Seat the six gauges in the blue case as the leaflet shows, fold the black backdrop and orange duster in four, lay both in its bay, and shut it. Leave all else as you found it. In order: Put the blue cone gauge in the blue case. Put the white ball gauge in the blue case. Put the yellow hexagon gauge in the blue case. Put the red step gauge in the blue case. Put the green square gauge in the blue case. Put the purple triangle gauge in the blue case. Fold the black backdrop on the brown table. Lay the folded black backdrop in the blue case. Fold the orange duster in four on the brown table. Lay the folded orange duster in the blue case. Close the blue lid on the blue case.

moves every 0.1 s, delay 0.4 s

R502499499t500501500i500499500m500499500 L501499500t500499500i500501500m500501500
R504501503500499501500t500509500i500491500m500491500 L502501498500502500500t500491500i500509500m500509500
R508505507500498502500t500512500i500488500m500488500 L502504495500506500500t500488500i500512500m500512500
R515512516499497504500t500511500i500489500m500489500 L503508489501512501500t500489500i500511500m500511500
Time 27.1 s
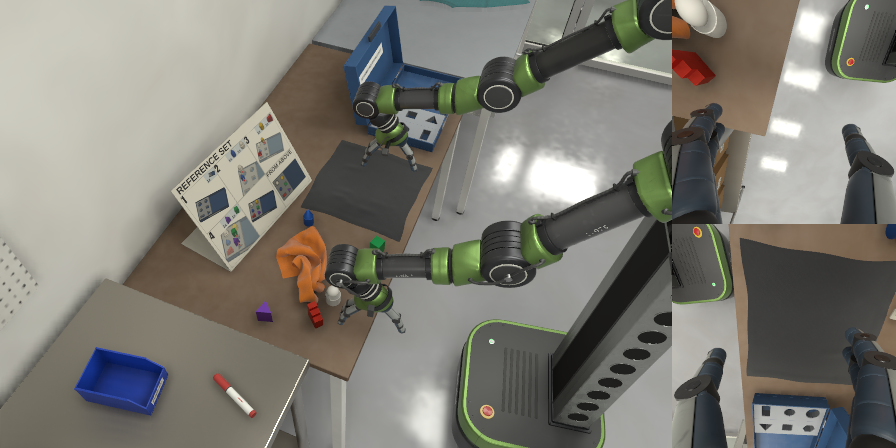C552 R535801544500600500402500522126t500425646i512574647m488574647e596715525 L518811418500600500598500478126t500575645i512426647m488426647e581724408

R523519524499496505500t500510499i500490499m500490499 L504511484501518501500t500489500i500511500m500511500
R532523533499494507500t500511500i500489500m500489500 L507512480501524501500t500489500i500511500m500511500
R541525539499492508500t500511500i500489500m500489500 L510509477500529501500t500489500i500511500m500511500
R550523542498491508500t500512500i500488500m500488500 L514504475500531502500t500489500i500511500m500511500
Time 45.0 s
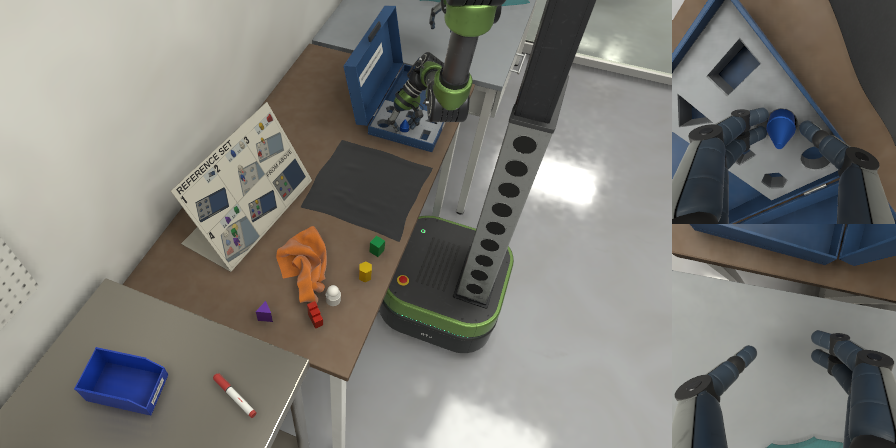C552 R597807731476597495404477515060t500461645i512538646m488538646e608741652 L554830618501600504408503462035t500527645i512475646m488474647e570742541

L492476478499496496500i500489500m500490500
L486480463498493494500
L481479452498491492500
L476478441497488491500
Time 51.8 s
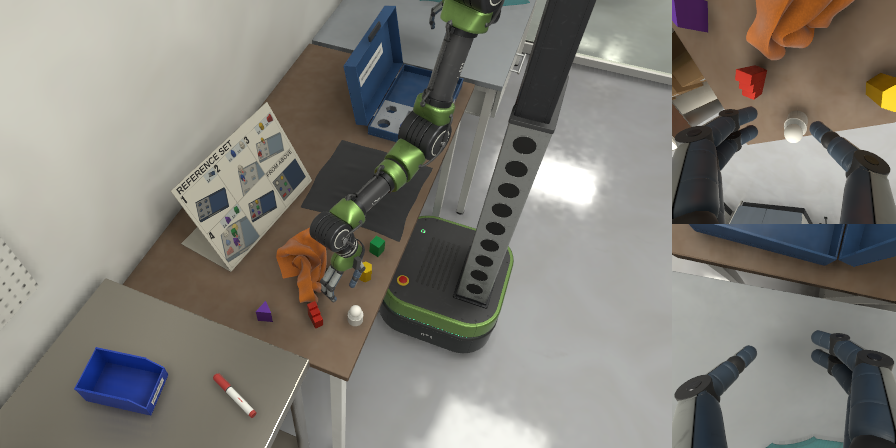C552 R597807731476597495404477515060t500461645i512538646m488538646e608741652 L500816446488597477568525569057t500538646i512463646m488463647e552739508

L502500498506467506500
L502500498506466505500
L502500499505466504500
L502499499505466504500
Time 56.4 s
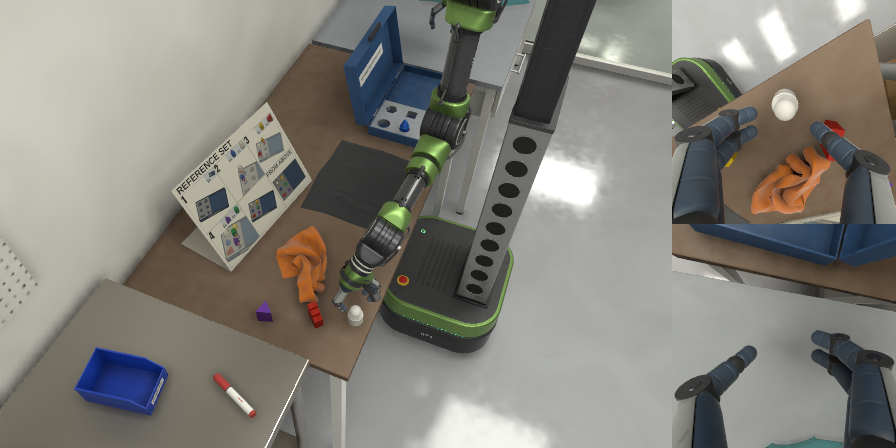C552 R597807731476597495404477515060t500461645i512538646m488538646e608741652 L509819437500600500415500447057t500538646i512463646m488463647e565743520

L502520498t500498500m500502500
L502525497t500494499i500504500m500504500
L502526497t500501500i500501500m500501500
L501524498t500501500
L501521499m500499500
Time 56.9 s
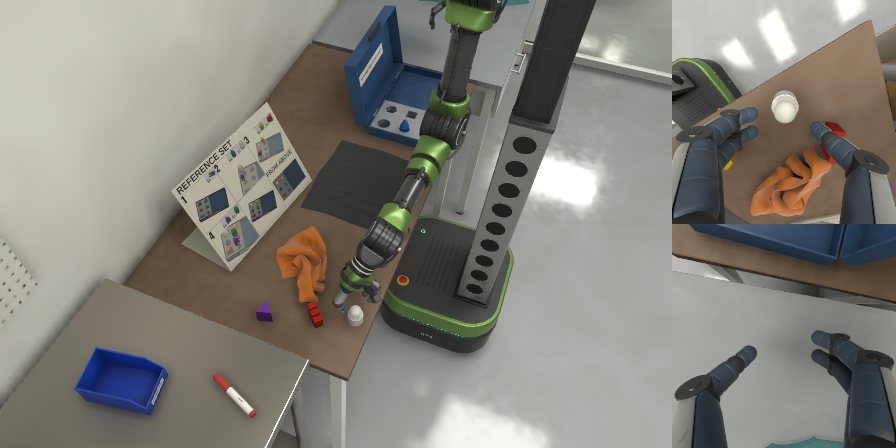C552 R597807731476597495404477515060t500461645i512538646m488538646e608741652 L509821437500600500415500447052t500535646i512465646m488465647e565743519

L501518500
L501511500
hold
hold
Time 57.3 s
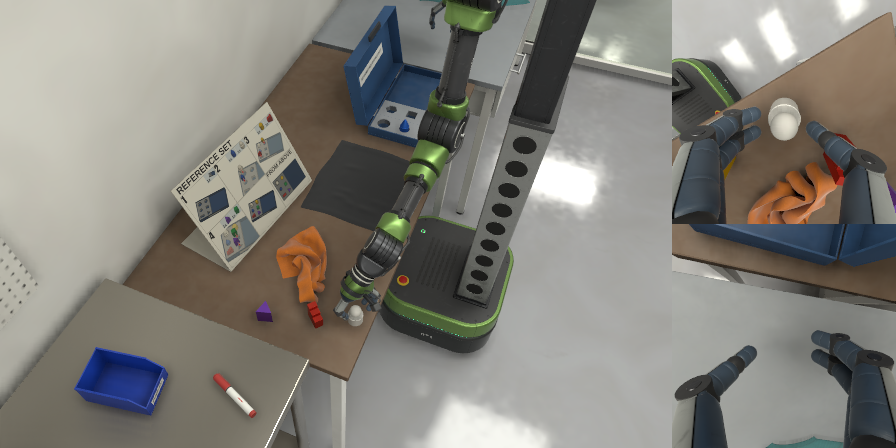C552 R597807731476597495404477515060t500461645i512538646m488538646e608741652 L510829437500600500415500447050t500534645i512467646m488467647e563742516

Lt500496500i500504500m500504500
Lt500495500i500505500m500505500
Lt500495500m500505500
Lt500495500i500505500m500505500
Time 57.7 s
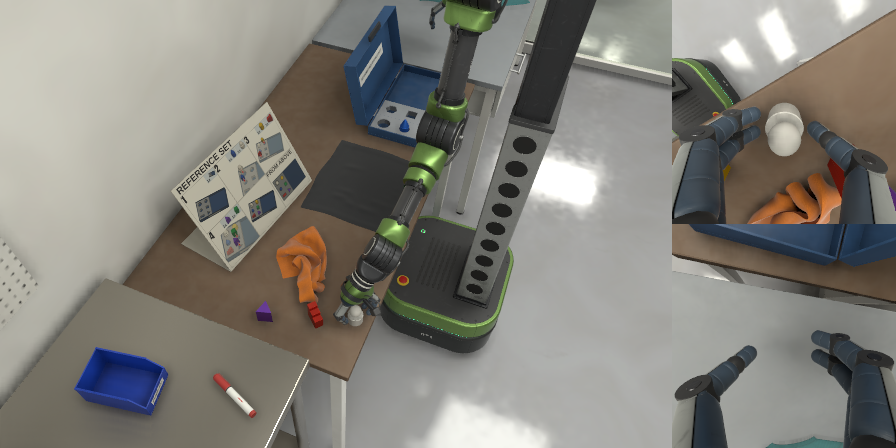C552 R597807731476597495404477515060t500461645i512538646m488538646e608741652 L510834437500600500415500447051t500535645i512466646m488466647e562742515

Lt500495500i500505500m500505500
Lt500501500i500505500m500505500
Lt500502500i500505500m500501500
Li500505500
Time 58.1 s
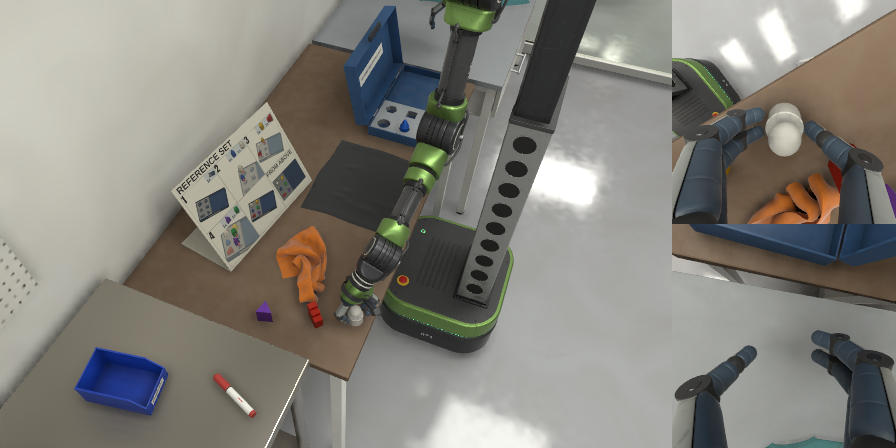C552 R597807731476597495404477515060t500461645i512538646m488538646e608741652 L510834437500600500415500447041t500530645i512471646m488472647e562742515

Li500505500
Lt500496499i500502499m500504499
Lt500490498i500505498m500508498
Lt500489497i500506498m500508498
Lt500488497i500508498m500509498
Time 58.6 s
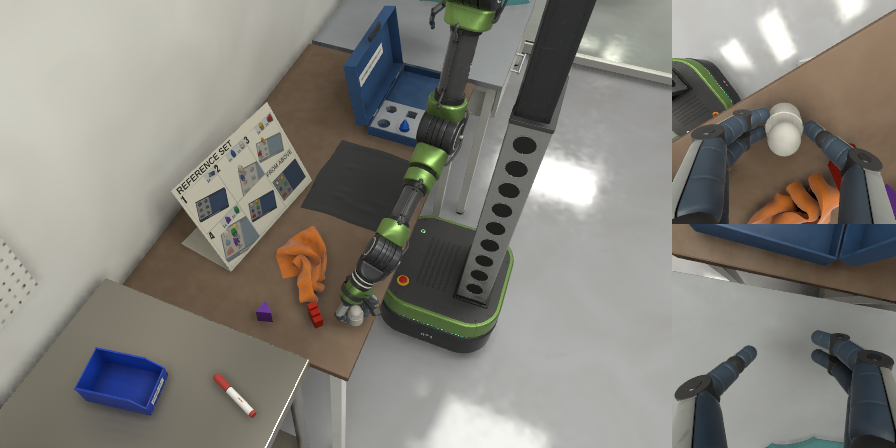C552 R597807731476597495404477515060t500461645i512538646m488538646e608741652 L510834437500600500415500447038t500530646i512477647m488474647e562742515

Lt500487496i500510497m500511497
Lt500486496i500511497m500512497
Lt500485496i500511497
Lt500486496
Lm500513496
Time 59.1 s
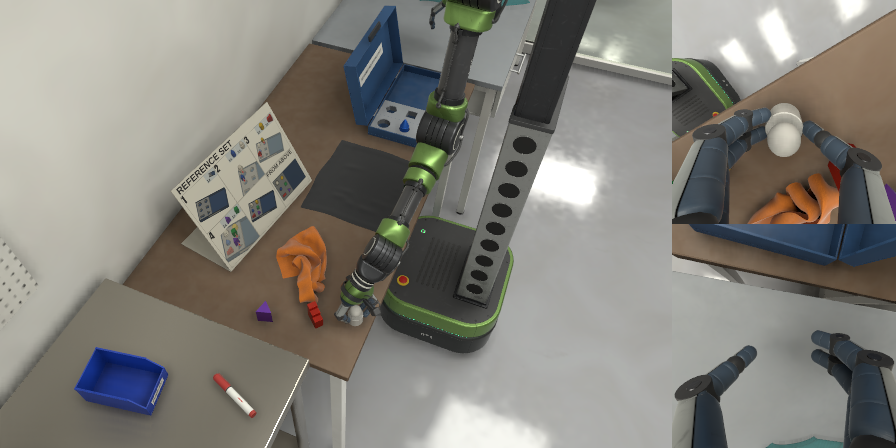C552 R597807731476597495404477515060t500461645i512538646m488538646e608741652 L510834437500600500415500447034t500528645i512478646m488475646e562742515

L501498499
L501492499t500485496i500512496
L501484499
L500472500
L500465501
L500470505500504500500t500482495i500514496m500515496
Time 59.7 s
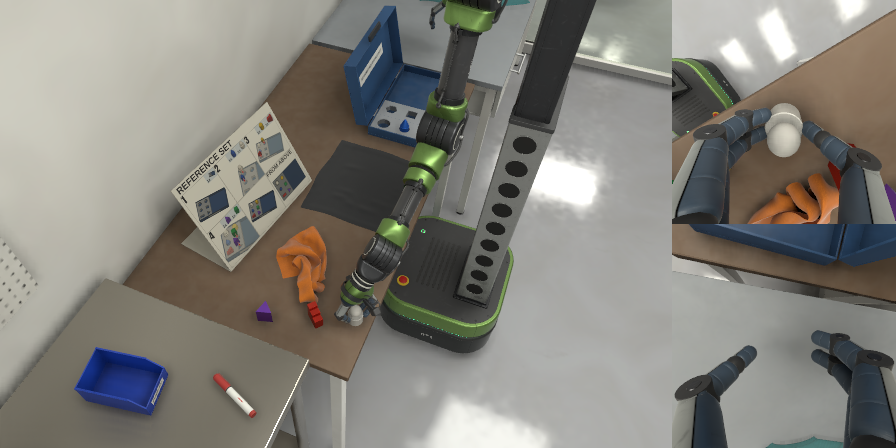C552 R597807731476597495404477515060t500461645i512538646m488538646e608741652 L510833437500600500415500447033t500527645i512478646m488476646e562742515

L500482512501510500500t500480494i500515495m500517495
L498490521502518501500t500480493i500516494m500518494
L496492530502525501500
L495492537502530501500
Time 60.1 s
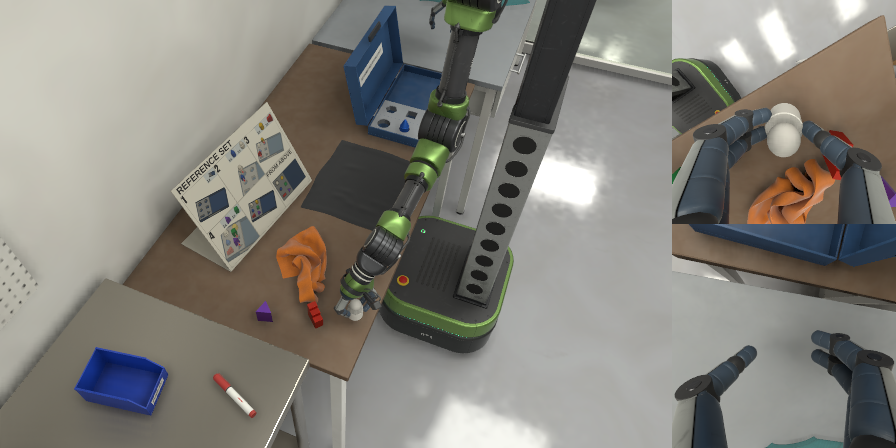C552 R597807731476597495404477515060t500461645i512538646m488538646e608741652 L510824437500600500415500447033t500527645i512478646m488476646e564743519

L495491541502533501500
L495492543502535501500
L496492543502536502500
L496493543502536502500
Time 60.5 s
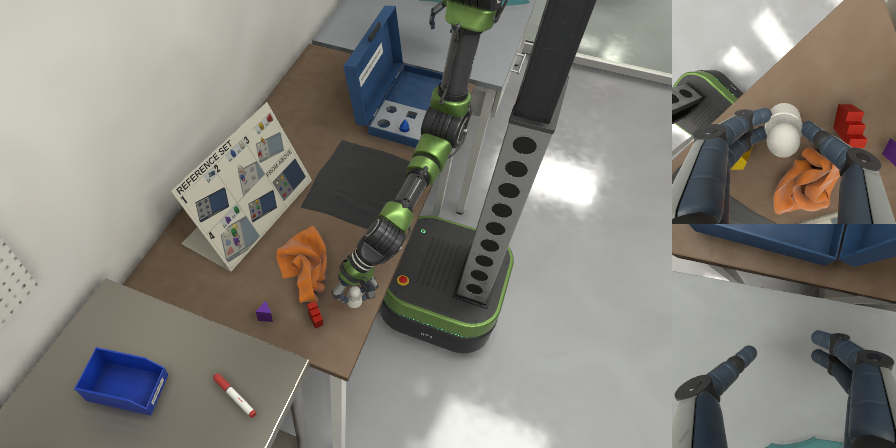C552 R597807731476597495404477515060t500461645i512538646m488538646e608741652 L508820446500600501404500471033t500527645i512478646m488476646e567743523

L497494542502536502500
L497495542502536502500
L498496542502536503500
L499497542502535503500
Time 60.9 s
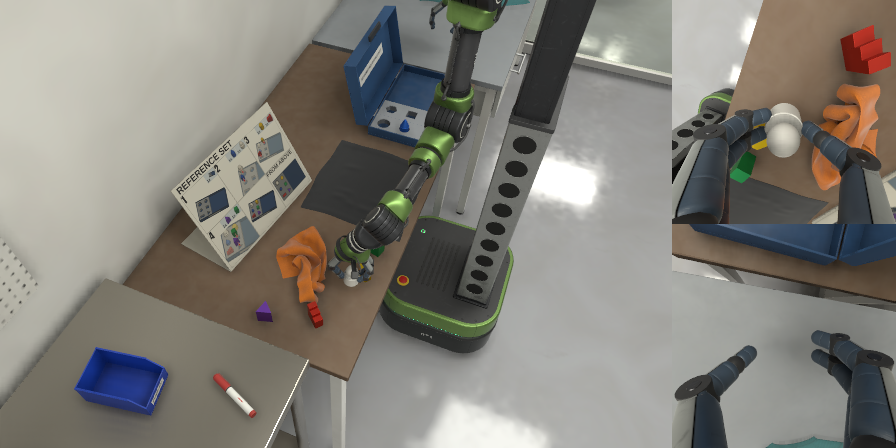C552 R597807731476597495404477515060t500461645i512538646m488538646e608741652 L506818462499600503401499513033t500527645i512478646m488476646e570743528

L499498542502535503500
L500499541501535503500
L501501541501536503500
L502502540501536504500
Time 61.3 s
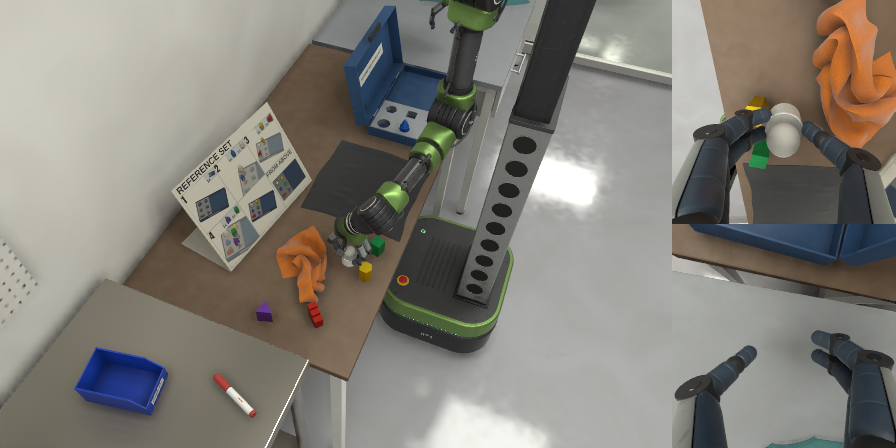C552 R597807731476597495404477515060t500461645i512538646m488538646e608741652 L505816476498600504416496554033t500527645i512478646m488476646e572743531

L502503540500535504500
L503504539500535504500
L504504540500535504500
L505505539500536504500
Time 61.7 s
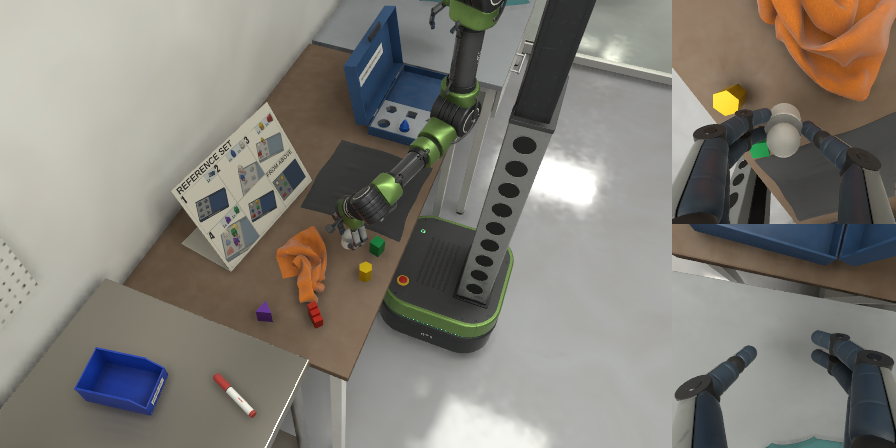C552 R597807731476597495404477515060t500461645i512538646m488538646e608741652 L505817491497600506446494584033t500527645i512478646m488476646e575743533

L505505539499535505500
L506506538499535505500
L506506538499535505500
L507506537499535505500
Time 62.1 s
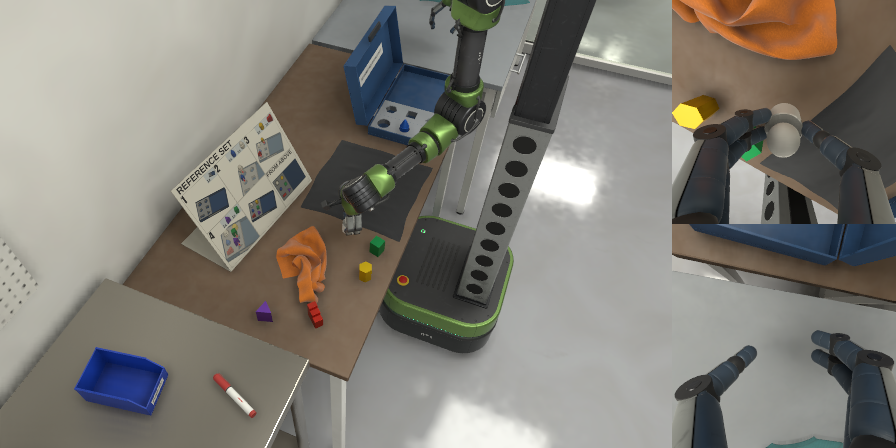C552 R597807731476597495404477515060t500461645i512538646m488538646e608741652 L506818503495600506481493598033t500527645i512478646m488476646e577743534

L507506537499535505500
L508506537499535505500
L508506536498535505500
L508505536498535505500
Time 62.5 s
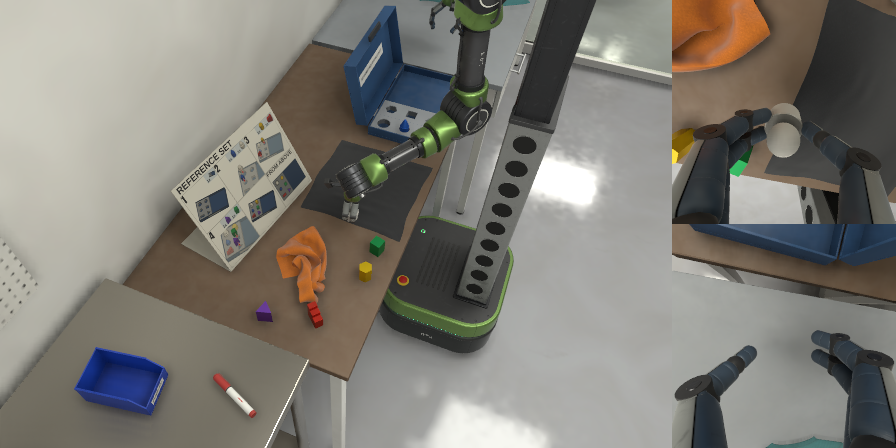C552 R597807731476597495404477515060t500461645i512538646m488538646e608741652 L507821519491599507528496596033t500527645i512478646m488476646e581742534

L507504535499536505500
L507503534499536505500
L508503533499535505500
L508502532499535505500
